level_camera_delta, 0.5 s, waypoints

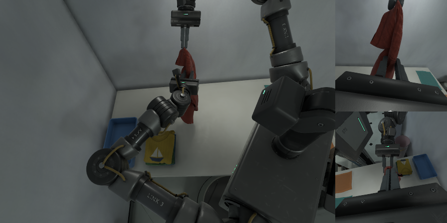R 0 467 622, -13 71 -69, -99 -12 7, 2. L 9 580 575, 22 26 94, 97 0 -23, 21. Base. Camera 1074, -12 83 55, 99 14 0

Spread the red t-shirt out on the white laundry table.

R500500500500500500498 L501500500500500500500 B500500500
